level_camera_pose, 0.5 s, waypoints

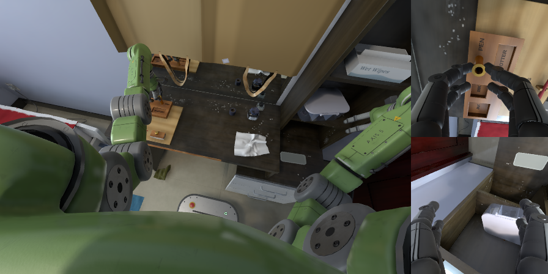R 596 473 293, 46 84 29, -88 46 9, 126, tips 18 -74 147, 18 74 147, -18 74 147, -18 -74 147. L -271 678 590, 0 100 0, -11 0 -99, 13, tips 20 13 146, 18 -16 147, -18 -23 147, -18 23 147. Base. Camera 768, 0 89 45, 100 0 0
R649618323546584529412546509126t500500500i500500500m500500500r500500500 L432670397500600500489500401013t500500500i500500500m500500500r500500500 B500500500

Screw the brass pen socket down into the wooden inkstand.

R649618323546584530412546509126 L432670398500600500472500404000t499486494i500518493
